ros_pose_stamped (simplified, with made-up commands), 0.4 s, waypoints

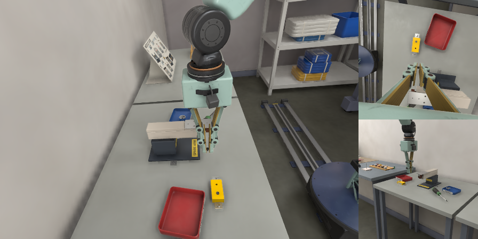R 867 248 135, 1 0 -100, 100 0 1, 7. Camera 882 706 570, 11 -80 -58, -99 -6 -11
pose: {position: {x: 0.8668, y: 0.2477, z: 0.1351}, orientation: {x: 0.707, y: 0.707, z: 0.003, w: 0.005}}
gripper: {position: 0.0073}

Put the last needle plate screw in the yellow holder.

pose: {position: {x: 0.8451, y: 0.3127, z: 0.0687}, orientation: {x: 0.708, y: 0.707, z: -0.001, w: -0.002}}
gripper: {position: 0.0068}
